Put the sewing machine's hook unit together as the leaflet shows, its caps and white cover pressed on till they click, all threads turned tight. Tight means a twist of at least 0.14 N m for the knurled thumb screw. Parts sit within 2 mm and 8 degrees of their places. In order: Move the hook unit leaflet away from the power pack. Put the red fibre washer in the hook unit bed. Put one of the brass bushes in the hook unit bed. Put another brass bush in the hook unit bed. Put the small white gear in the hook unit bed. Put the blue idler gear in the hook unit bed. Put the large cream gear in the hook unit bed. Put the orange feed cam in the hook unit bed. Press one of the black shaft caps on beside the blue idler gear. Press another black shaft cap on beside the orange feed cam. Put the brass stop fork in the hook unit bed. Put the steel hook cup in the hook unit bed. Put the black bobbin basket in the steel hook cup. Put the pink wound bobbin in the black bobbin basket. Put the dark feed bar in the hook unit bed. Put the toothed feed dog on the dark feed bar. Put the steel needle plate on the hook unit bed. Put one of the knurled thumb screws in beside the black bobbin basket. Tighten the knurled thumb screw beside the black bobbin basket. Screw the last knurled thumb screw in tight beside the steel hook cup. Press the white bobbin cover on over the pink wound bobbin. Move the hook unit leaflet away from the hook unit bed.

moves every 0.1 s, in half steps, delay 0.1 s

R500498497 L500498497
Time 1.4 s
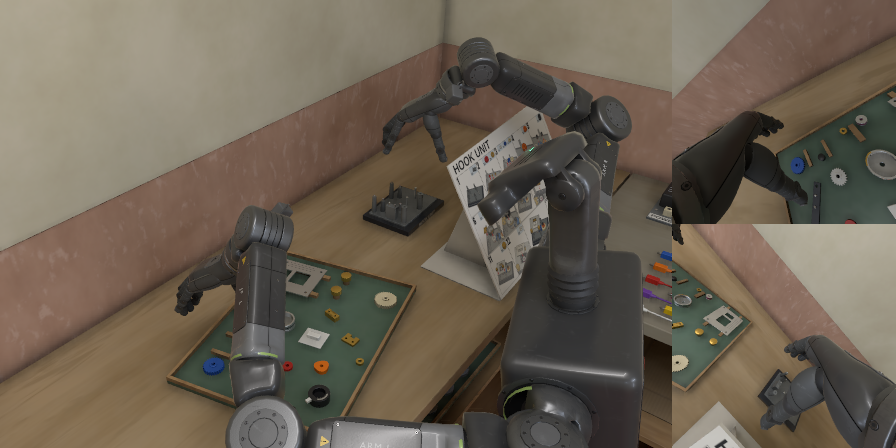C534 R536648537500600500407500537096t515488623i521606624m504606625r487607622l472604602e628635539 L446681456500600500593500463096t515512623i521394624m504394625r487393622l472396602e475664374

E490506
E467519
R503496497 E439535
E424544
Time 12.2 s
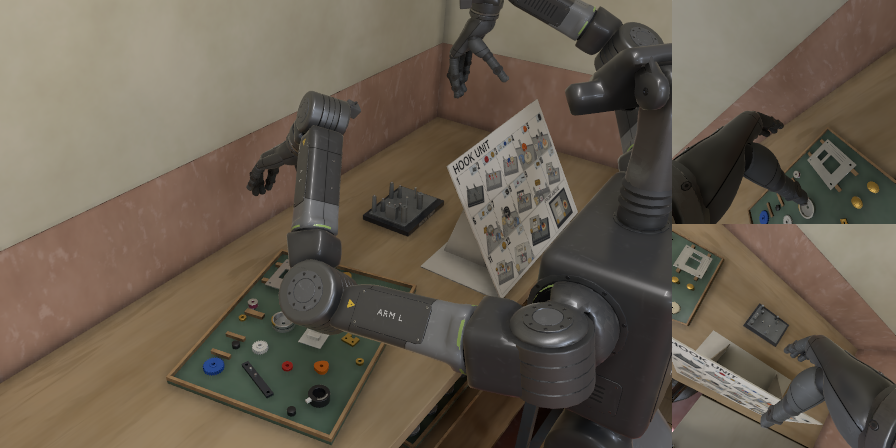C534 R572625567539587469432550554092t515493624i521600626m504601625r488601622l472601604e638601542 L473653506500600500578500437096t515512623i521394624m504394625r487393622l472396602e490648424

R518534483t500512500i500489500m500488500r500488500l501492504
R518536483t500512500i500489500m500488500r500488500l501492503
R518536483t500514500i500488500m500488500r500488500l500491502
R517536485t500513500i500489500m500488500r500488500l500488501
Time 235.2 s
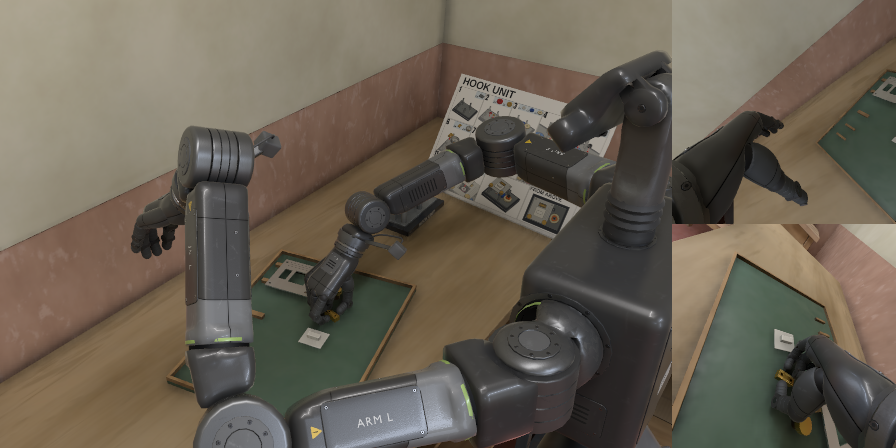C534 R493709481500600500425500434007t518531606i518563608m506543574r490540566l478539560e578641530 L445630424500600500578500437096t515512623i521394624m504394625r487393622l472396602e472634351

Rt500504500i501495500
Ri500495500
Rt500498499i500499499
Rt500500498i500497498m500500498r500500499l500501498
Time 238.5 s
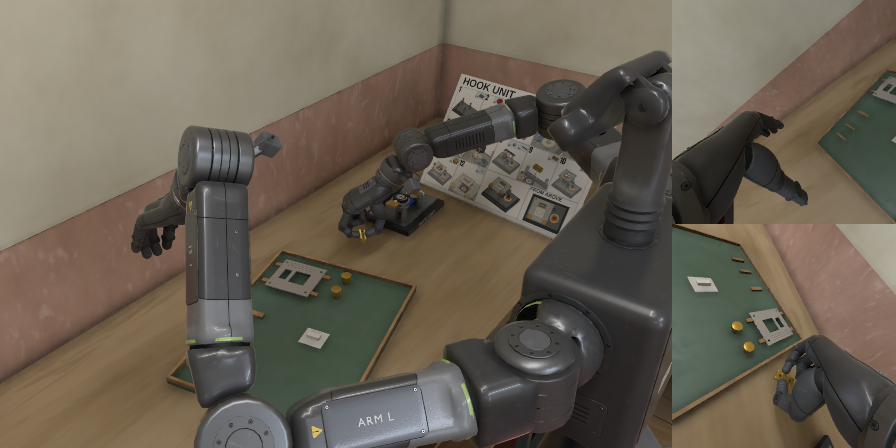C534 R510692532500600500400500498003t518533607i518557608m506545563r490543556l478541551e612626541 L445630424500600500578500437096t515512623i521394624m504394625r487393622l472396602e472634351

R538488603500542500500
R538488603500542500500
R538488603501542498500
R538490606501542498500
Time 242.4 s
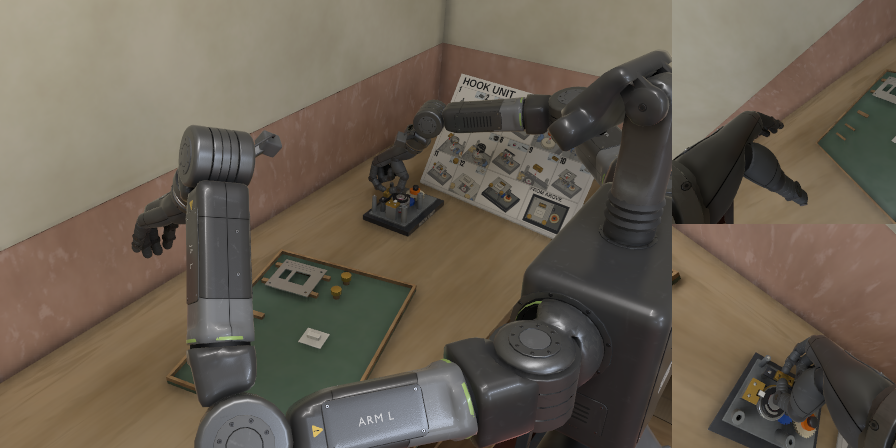C534 R526696579502598483420512558003t518533607i519557608m506545563r490543556l478541551e615631542 L445630424500600500578500437096t515512623i521394624m504394625r487393622l472396602e472634351

Rt500498500i500503500
Rt500499500i500503500m500499503r500499502l500499501
Rt500501500m500498507r500499504l500499503
Rm500498507r500497505l501497504
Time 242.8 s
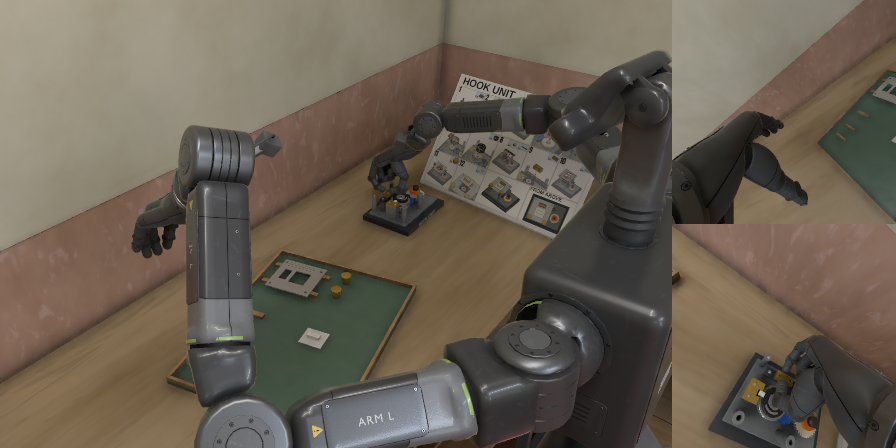C534 R526697579502598483420512558006t518531607i519560608m506545563r490542556l478541551e615631542 L445630424500600500578500437096t515512623i521394624m504394625r487393622l472396602e472634351

Rm500500507r500499506l501499505
Rm500500505
Rr500501503l500500502
R501494498r500500502l500500502
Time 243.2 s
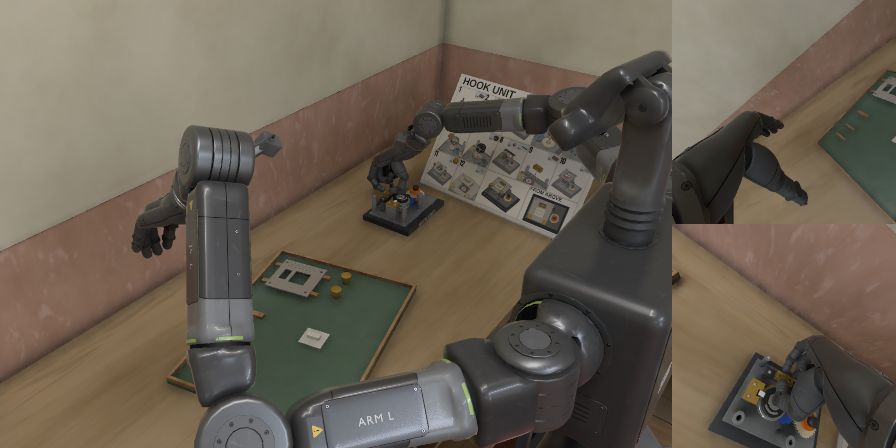C534 R526696579502598483420512558004t518533607i519561608m506543573r490540564l479539557e615631542 L445630424500600500578500437096t515512623i521394624m504394625r487393622l472396602e472634351

R501476498r500500502
R498458493t500498500i499503500l500500502
R479456472503498500500t499492500i498508499e488476498
R455468445504496501500t499488500i498513499e474476497
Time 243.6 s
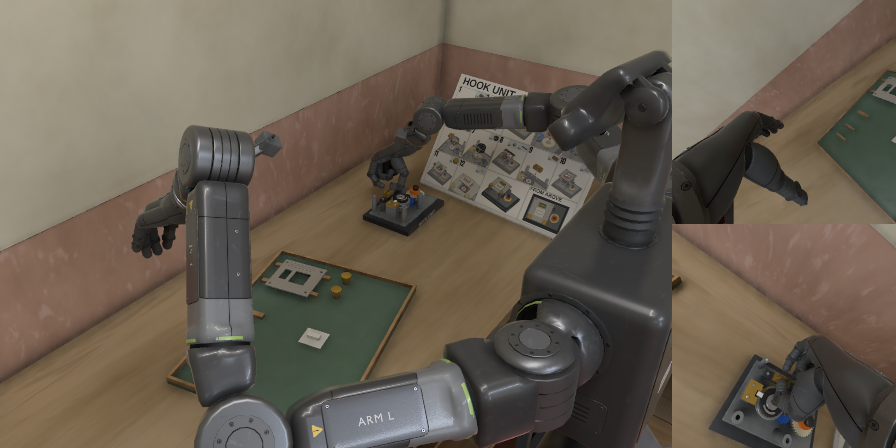C534 R526693579502598483420511558005t518532607i518562608m506543574r490540566l478539559e616629542 L445630424500600500578500437096t515512623i521394624m504394625r487393622l472396602e472634351

R432486422506492502500t499489501i499511499e461480494
R424500413507492503500t499493501i499506500e452484492
R420508409507492503500t499497500
R421510410507492503500
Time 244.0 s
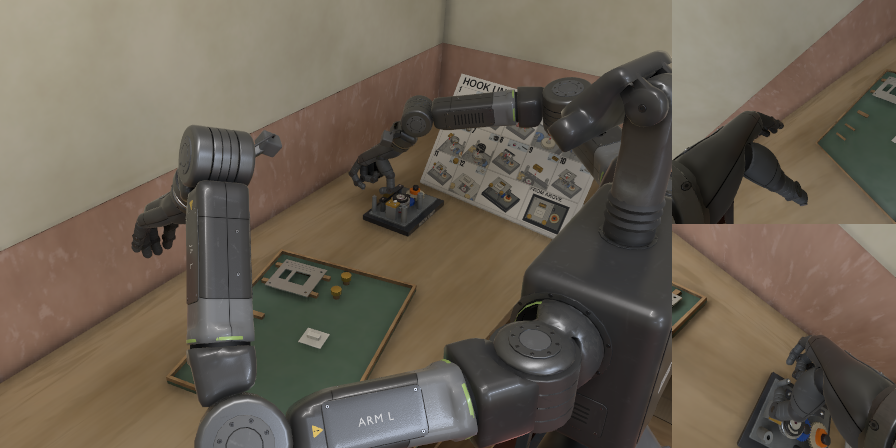C534 R513690564501599487417508555025t517519608i516575608m506543574r490541566l478539560e607624540 L445630424500600500578500437096t515512623i521394624m504394625r487393622l472396602e472634351

R421510407507492503500
R422508408507492503500e430492479
R421508407507492503500e422490473
R421508410507492503500e420496468
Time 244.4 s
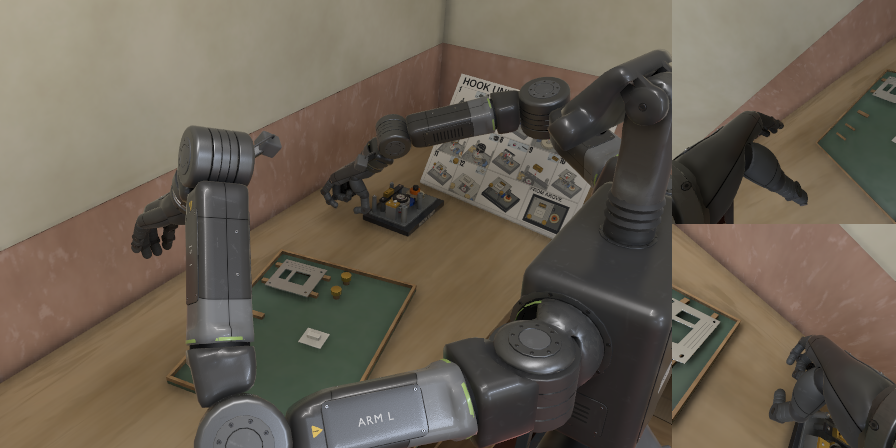C534 R497692546500600492414504551025t516519607i516575608m506543574r490541566l478539560e593623536 L445630424500600500578500437096t515512623i521394624m504394625r487393622l472396602e472635351

R420508409507492503500e419500463
R423510411507492503500
R422510408507492503500
R424510410507494503500
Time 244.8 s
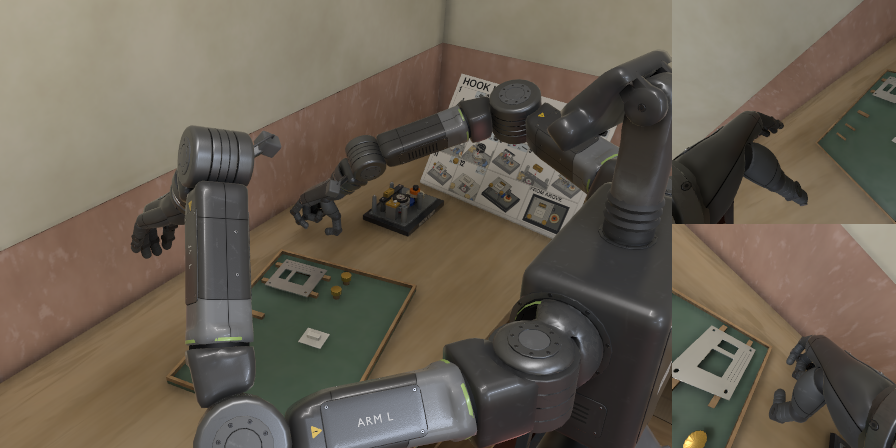C534 R481694529498600497411500546025t516519607i516575608m506543574r490541566l478539560e577624528 L445630424500600500578500437096t515512623i521394624m504394625r487393622l472396602e472634351

R432512422507494503500e425512447
R446520436506494502500e437514451
R468530461
R485532480502498501500
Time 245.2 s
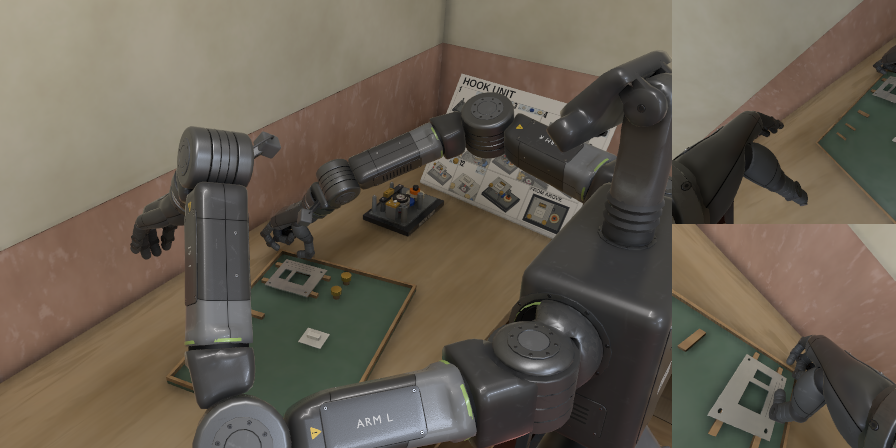C534 R468698514497600501409497542025t516519607i516575608m506543574r490541566l478539560e565627519 L445630423500600500578500437096t515512623i521394624m504394625r487393622l472396602e472634351

R500524497
hold
hold
hold
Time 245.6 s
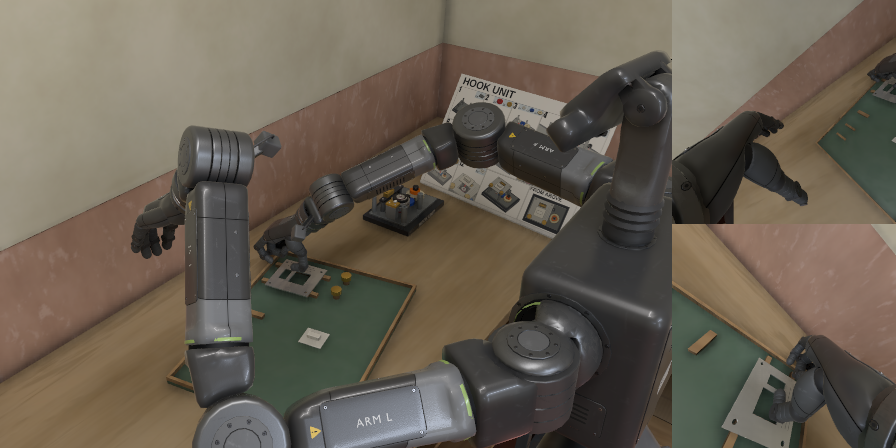C534 R467702513497600502409497542025t516519607i516575608m506543574r490541566l478539560e564629519 L445630424500600500578500437096t515512623i521394624m504394625r487393622l472396602e472634351

hold
hold
hold
R503498503
hold
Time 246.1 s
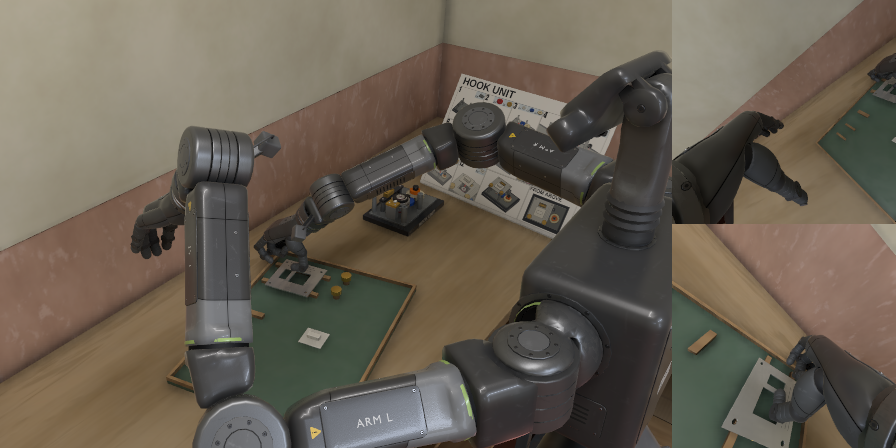C534 R467702513497600502409496542025t516519607i516575608m506543574r490541566l478539560e564629519 L445630424500600500578500437096t515512623i521394624m504394625r487393622l472396602e472634351

hold
hold
R503512500
R504526498
R504534498
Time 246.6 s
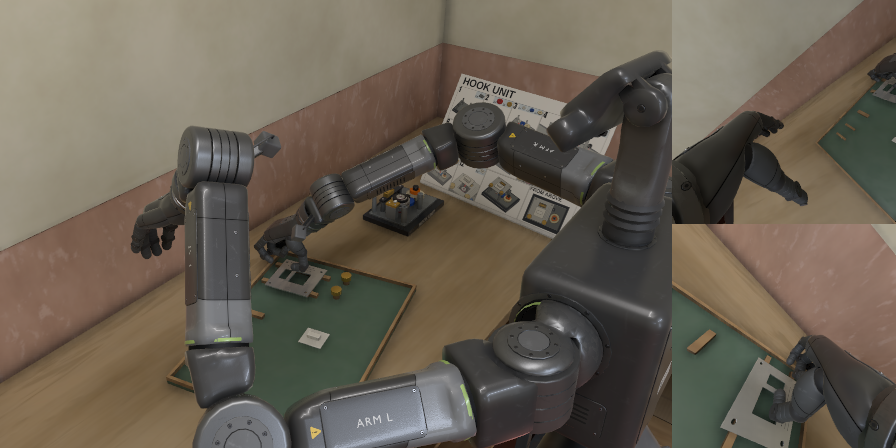C534 R467704513497600502409496542025t516519607i516575608m506543574r490541566l478539560e564631519 L445630424500600500578500437096t515512623i521394624m504394625r487393622l472396602e472634351

R503526500
R503514500
hold
hold
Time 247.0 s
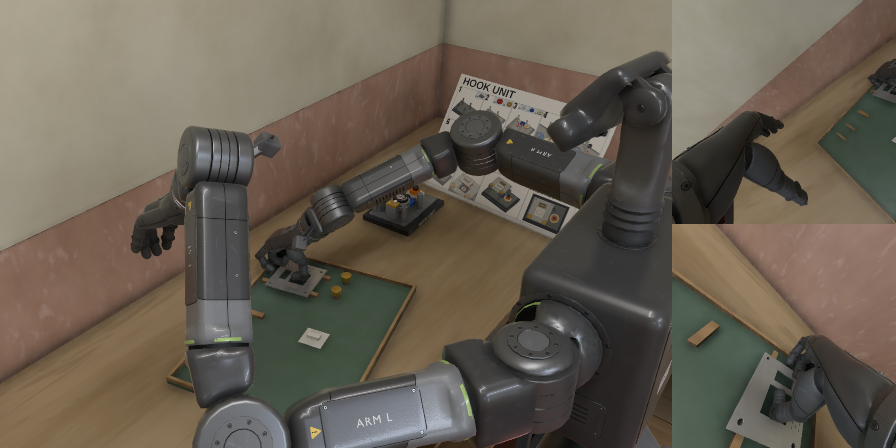C534 R467708513497600502409496542025t516519607i516575608m506543574r490541566l478539560e564633518 L445630424500600500578500437096t515512623i521394624m504394625r487393622l472396602e472634351

hold
Rt501505500i501495500
hold
Ri501495500
Rt500498499i500499499
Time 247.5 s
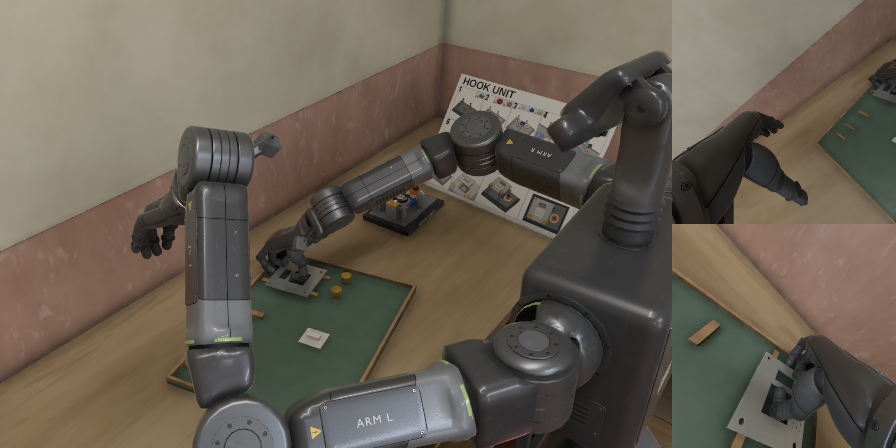C534 R467708513497600502409496542020t517522607i517571608m506543574r490541566l478539560e564633518 L445630424500600500578500437096t515512623i521394624m504394625r487393622l472396602e472634351

Rt499501498i500496498m500500499r500500499l501500499
Rm500500498r500500498l501500498
Rt500504499i501495499m500500497r500500497
Rt501505499i501494499l500501498
Ri501493498m500500498r500500498l500501498
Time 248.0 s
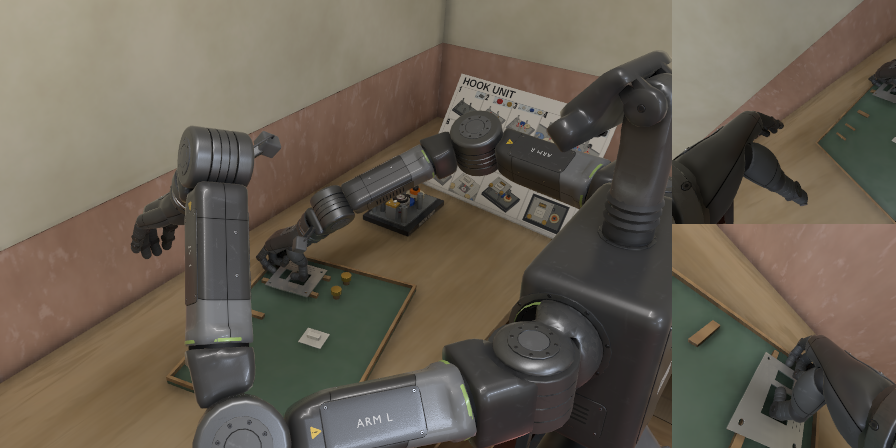C534 R467708513497600502409496542020t517521606i517571608m506543571r490541563l479540557e564633518 L445630424500600500578500437096t515512623i521394624m504394625r487393622l472396602e472634351

Rt500506499i501492498m500501498r500501498
Rt500507498i501492497m500501498r500501498l500500498
hold
R503494500t501508497i502490496m500500498r500500498
R503486500
R503480500t501510497i502489496l500501499
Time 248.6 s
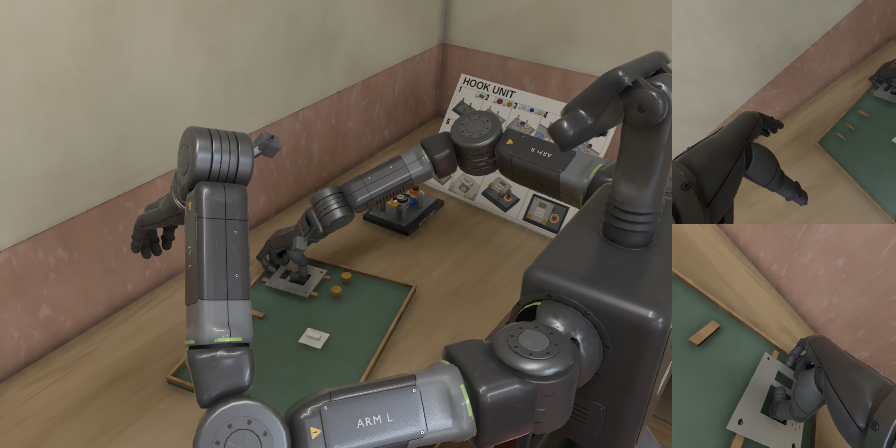C534 R467708513497600502409497542021t517521607i517570608m506544567r490541560l478540555e564633518 L445630424500600500578500437096t515512623i521394624m504394625r487393622l472396602e472634351

R504474501
R504466501t500511496i501489495m500500499r500501499e500478500
R503450503
R508430509t500513495i502488495m500500498r500501499l501500499
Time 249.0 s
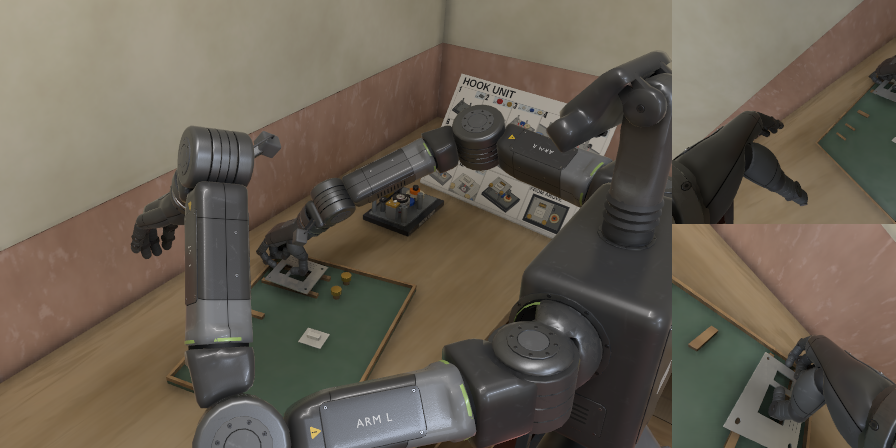C534 R467702513497600502409496542021t518521607i517570608m506544566r490542559l478541554e565629519 L445630424500600500578500437096t515512623i521394624m504394625r487393622l472396602e472635351

R520422519
R542436544500504500500t500514494i502486494r500500498l500500499e546464532
R562460566498506499500e560468541
R577478583498508499500t500516494i502485494m500501499l500501499
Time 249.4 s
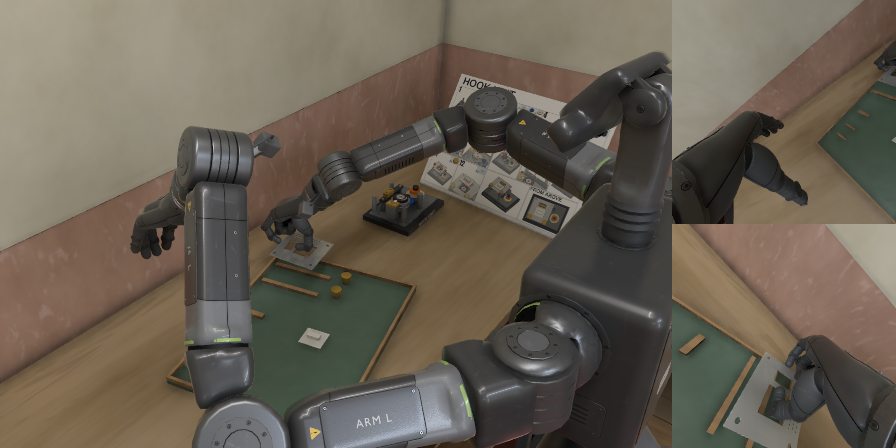C534 R473690521497600502410496544021t518521607i517570608m506544565r490542558l478541553e573622525 L445630424500600500578500437096t515512623i521394624m504394625r487393622l472396602e472634351

R581484587497508497500
R580486586498508499500
R579488587498508499500t500517493i503484493m500500499r499501499l500500499e575492538
R579488587500508497500e571494530
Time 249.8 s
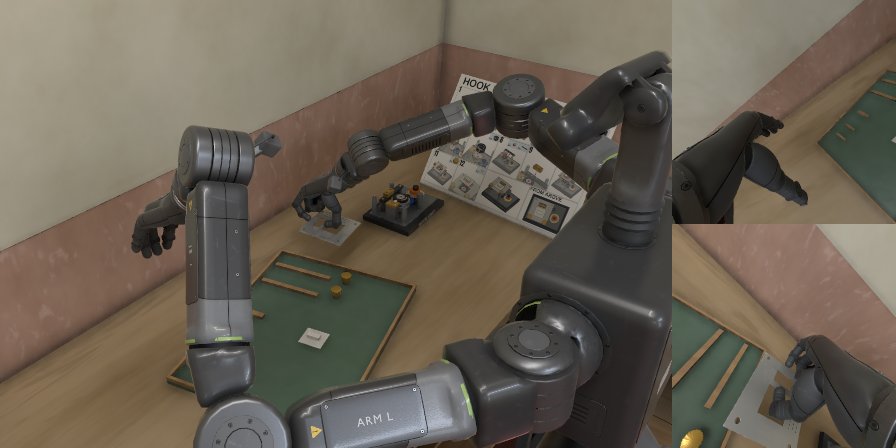C534 R489688538497600501413497548021t517521608i517570608m506545564r490542557l478542552e588620534 L445630424500600500578500437096t515512623i521394624m504394625r487393622l472396602e472634351

R580486586500508497500e569494526
R581488587498508499500e575502525
R581488587498508499500e576502521
R580488588498508499500e567502516
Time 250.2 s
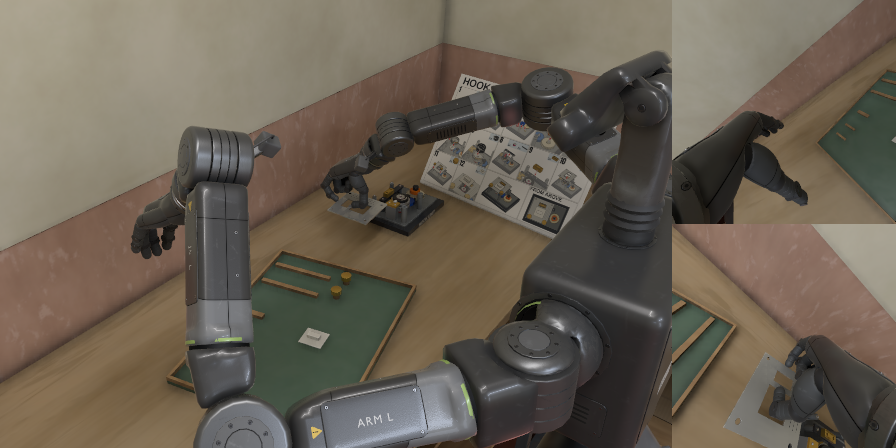C534 R504686555498600501415498553021t517521608i517570608m506545563r490543556l478542551e603620539 L445630424500600500578500437096t515512623i521394624m504394625r487393622l472396602e472635351

R579486587500508497500
R579488587500508497500
R575490582500506497500
R566502571498506499500
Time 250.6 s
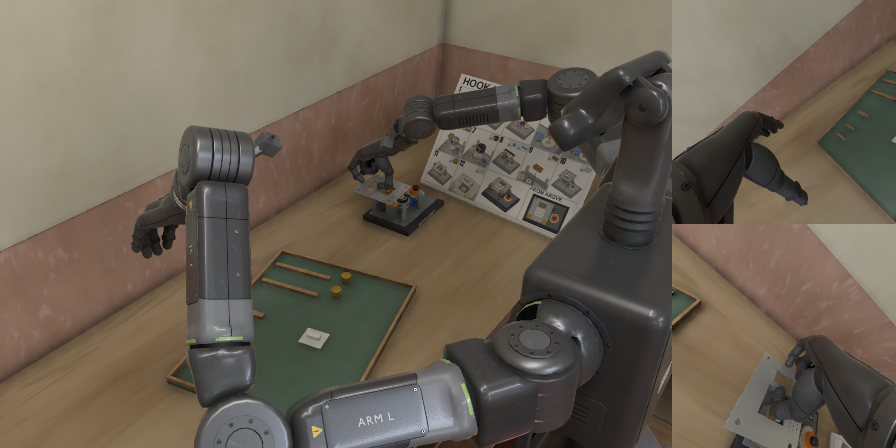C534 R519684572500600500418500557021t517521608i517570608m506545563r490543556l478542551e615621541 L445630424500600500578500437096t515512623i521394624m504394625r487393622l472396602e472634351

R553514556498506499500e529512503
R533528532e513510503
R516530515
R504522501
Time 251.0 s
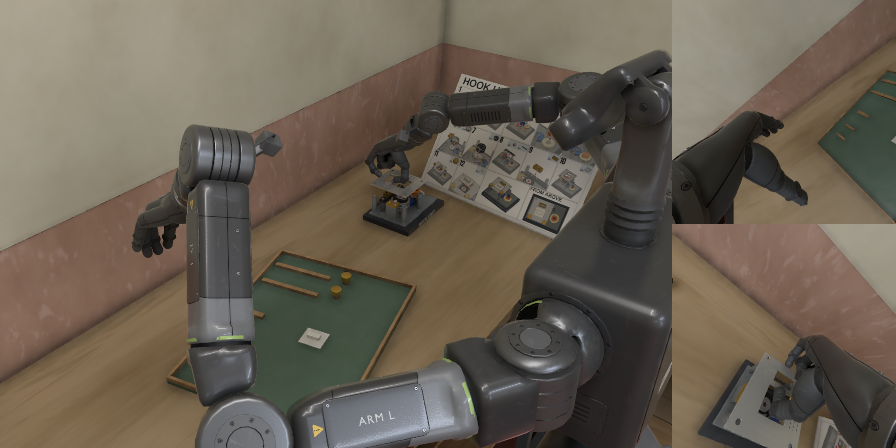C534 R526689580500600499419500559021t517521608i517570608m506545563r490543556l478542551e619624541 L445630424500600500578500437096t515512623i521394624m504394625r487393622l472396602e472634351

R501508498
hold
hold
hold
hold
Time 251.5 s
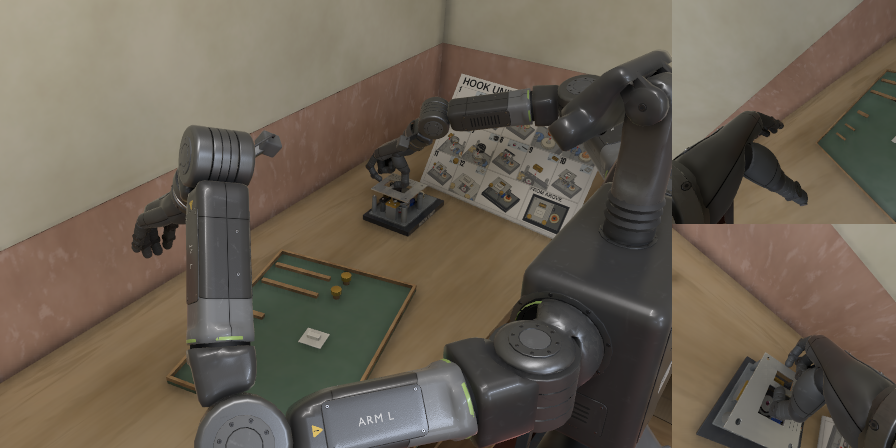C534 R526691580500600500420500559021t517521608i517570608m506545563r490543556l478542551e619624541 L445630424500600500578500437096t515512623i521394624m504394625r487393622l472396602e472634351

hold
R500496497
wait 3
R500508497500498500500
R498518499500496497500
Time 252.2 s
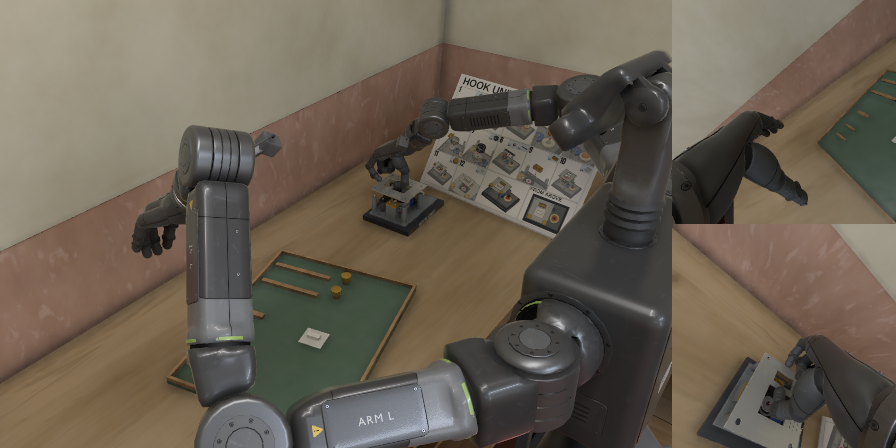C534 R526691579500600500419500559021t517521608i517570608m506545563r490543556l478542551e619625541 L445630424500600500578500437096t515512623i521394624m504394625r487393622l472396602e472634351

R500516500
hold
R503498500
hold
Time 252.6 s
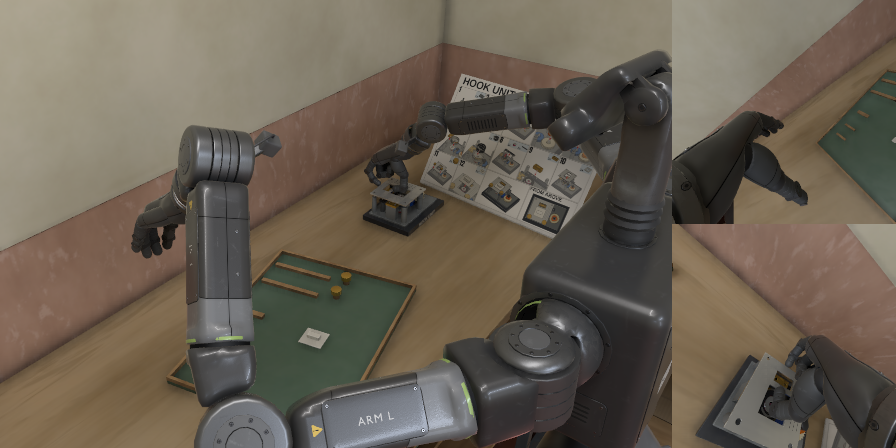C534 R526694580501600500418501558021t517521608i517570608m506545563r490543556l478542551e618626541 L445630424500600500578500437096t515512623i521394624m504394625r487393622l472396602e472634351

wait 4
R501498498
hold
hold
R501498498
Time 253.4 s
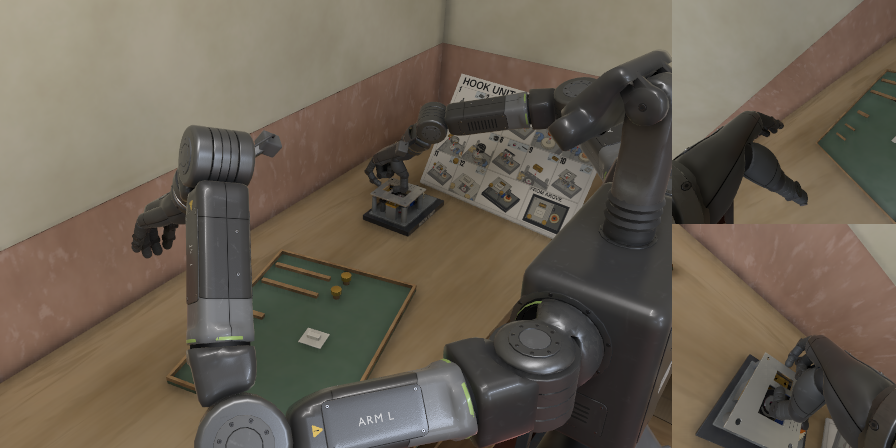C534 R526694580501600500418501558021t517521608i517570608m506545563r490543556l478542551e617626541 L445630424500600500578500437096t515512623i521394624m504394625r487393622l472396602e472634351

R501502498
R501504498
R501504498
R501502498
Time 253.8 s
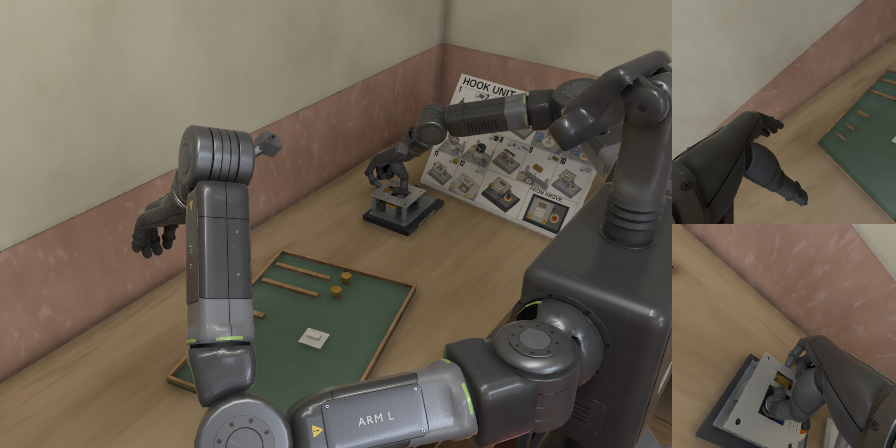C534 R526695580501600500418501558021t517521608i517570608m506545563r490543556l478542551e617626542 L445630424500600500578500437096t515512623i521394624m504394625r487393622l472396602e472634351

R501502498
hold
R501500498
hold
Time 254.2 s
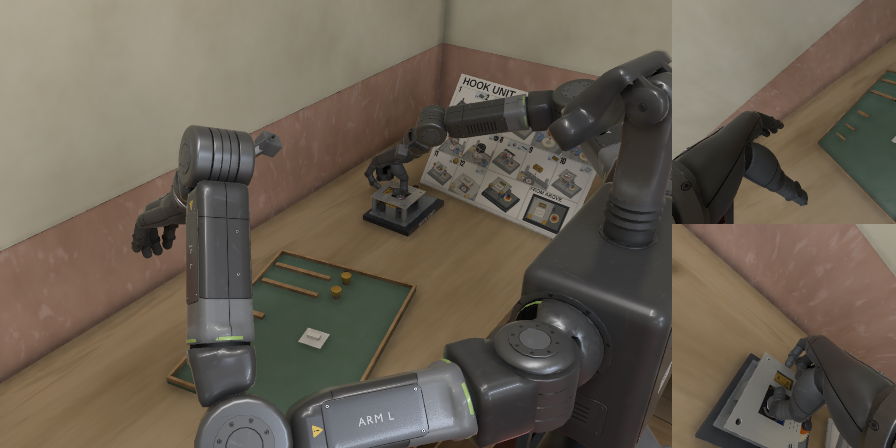C534 R526696580501600499418501558021t517521608i517570608m506545563r490543556l478542551e617627542 L445630424500600500578500437096t515512623i521394624m504394625r487393622l472396602e472634351

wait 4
R501500498
hold
hold
hold
R500500500
R500502500500498500500
hold
hold
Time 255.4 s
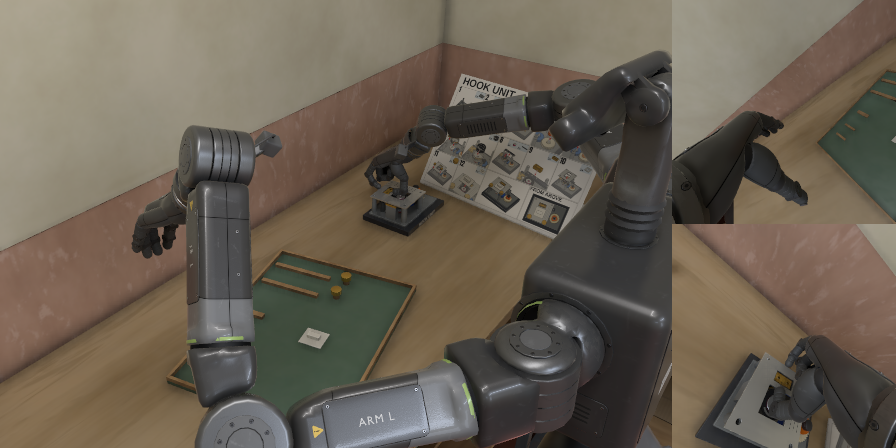C534 R526696580501600499418501558021t517521607i517570608m506545563r490543556l478542551e617627542 L445630424500600500578500437096t515512623i521394624m504394625r487393622l472396602e472634351

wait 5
R499502502
hold
hold
R500498500t500517493i503485494m500500499
R500496500
R500486500
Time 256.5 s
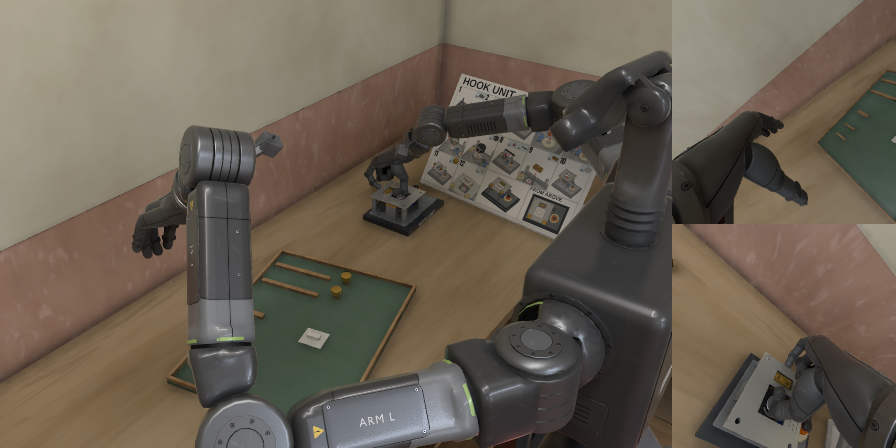C534 R526696580501600499418502557021t518521607i518570608m506545563r490543556l478542551e617627542 L445630424500600500578500437096t515512623i521394624m504394625r487393622l472396602e472634351

R498478499
hold
hold
hold
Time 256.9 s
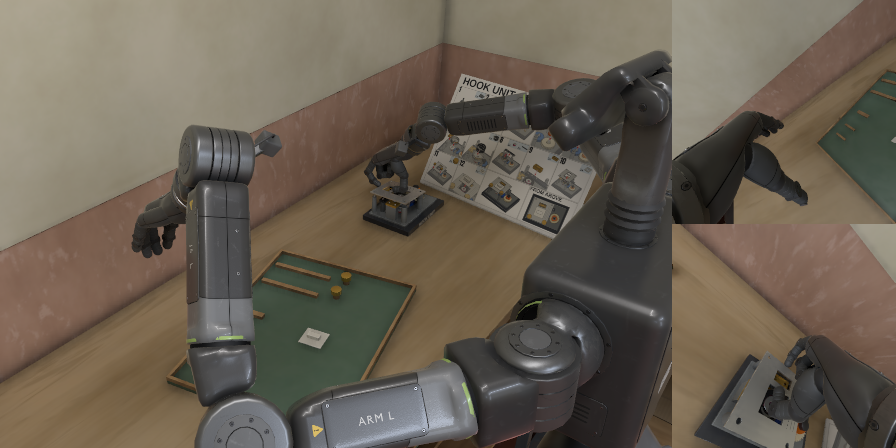C534 R526694580502600499418502558021t518521608i518570608m506545562r490543556l478542551e617626542 L445630424500600500578500437096t515512623i521394624m504394625r487393622l472396602e472634351

hold
R498490499507498498500
R500488497515498494500
R498490496518498491500
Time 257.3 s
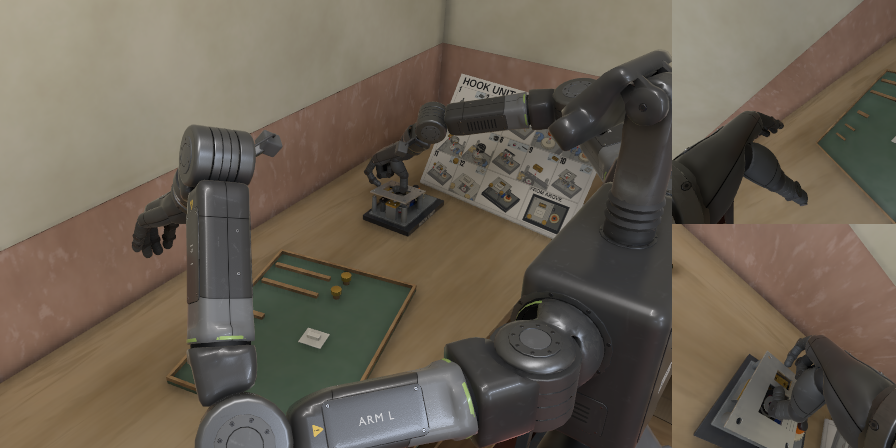C534 R526694580503600503418501557021t518521608i518570608m506545562r490543556l478542551e617625541 L445630424500600500578500437096t515512623i521394624m504394625r487393622l472396602e472634351

R498492499516498493500e488486498
R501496498509498495500e491488498
hold
hold
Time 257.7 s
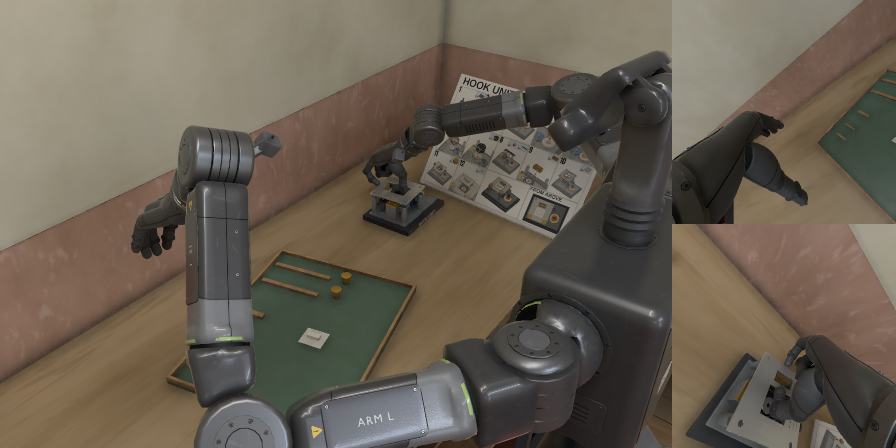C534 R525693580507599511417499556021t517521607i518570609m506545562r490543556l478542551e616624541 L445630424500600500578500437096t515512623i521394624m504394625r487393622l472396602e472635351

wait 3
R501498498
R503500497497506503500
R505504497496510505500
hold
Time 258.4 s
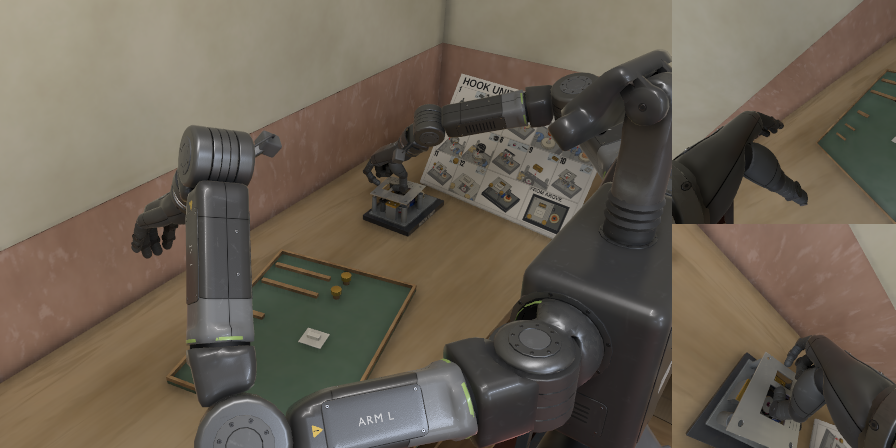C534 R526694580506599510419499558021t517521607i518570609m506545562r490543556l478542551e616624541 L445630424500600500578500437096t515512623i521394624m504394625r487393622l472396602e472634351

hold
R501500498
R500502497
R500504497
